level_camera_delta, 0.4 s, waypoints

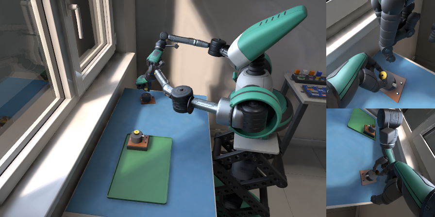R -19 667 1318, -2 100 1, -51 0 -86, 47, tips 15 4 125, 15 89 126, 6 43 74, -10 40 66, -22 39 59. L -76 749 1250, 12 97 23, 86 1 -51, 11, tips 15 -27 124, 16 -61 125, 6 -45 62, -10 -43 55, -22 -42 51. Base. Camera 835, 3 58 81, 100 -4 0

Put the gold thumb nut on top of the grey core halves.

R500500500500500500501t500500500m500501499r500500500l500500500 L500513497500500500489t501485496i502513495m500500500r500500500l501501501 B500500500
